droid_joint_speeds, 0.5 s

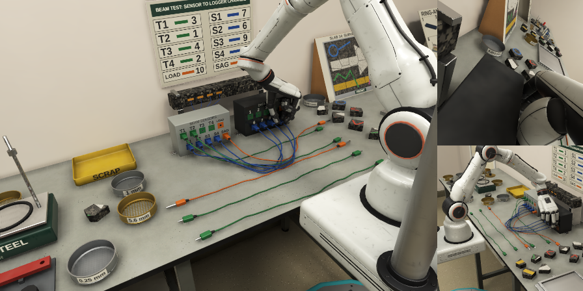R joints -4 31 99 -63 74 104, 631 -95 46, 4 0 -100, -11 -99 0, 11, tips 19 49 176, 33 81 178, 8 83 178, -14 60 80, -31 60 72. Torso joints 468. Base. Camera -234 552 539, 80 -34 -49, -44 -90 -9

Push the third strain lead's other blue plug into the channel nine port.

[0.00, -0.02, 0.04, 0.00, -0.02, 0.02, 0.89, 0.001, -0.004, 0.000, 0.000, 0.004, 0.001, 0.000, 0.002, -0.001, 0.000, 0.000, 0.000, 0.000, 0.000, 0.000, 0.000, 0.000, 0.000, 0.000]
